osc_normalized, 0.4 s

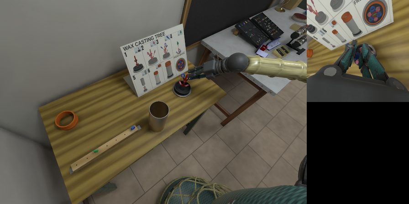R 633 -421 133, 67 19 -72, -48 -62 -62, 16. Base. Camera 414 146 707, 35 -40 -85, -69 -72 6

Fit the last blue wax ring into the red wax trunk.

[-0.032, -0.018, 0.049, 0.000, 0.000, 0.000, 0.71, 0.000, 0.000, 0.000]
